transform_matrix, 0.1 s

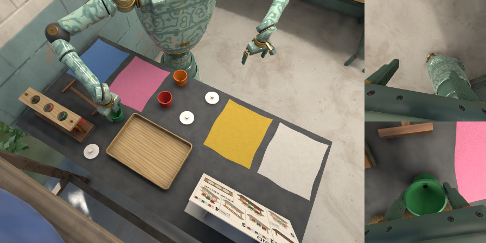R 370 -470 50, 0 0 -100, -64 77 0, 76. L 343 332 85, 0 0 -100, 0 -100 0, 110. Base. Camera 935 -290 1035, -37 12 -92, 35 93 -2
right matrix: -0.767 -0.641 0.001 0.370 -0.641 0.767 -0.004 -0.470 0.002 -0.004 -1.000 0.050; gripper: 0.076
left matrix: 1.000 0.001 -0.001 0.343 0.001 -1.000 0.000 0.332 -0.001 0.000 -1.000 0.085; gripper: 0.110
base: 0.000 0.000 0.000

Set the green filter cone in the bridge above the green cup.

right matrix: -0.767 -0.641 0.002 0.370 -0.641 0.767 -0.005 -0.470 0.001 -0.005 -1.000 0.058; gripper: 0.073
left matrix: 1.000 0.001 -0.001 0.343 0.001 -1.000 0.000 0.333 -0.001 0.000 -1.000 0.085
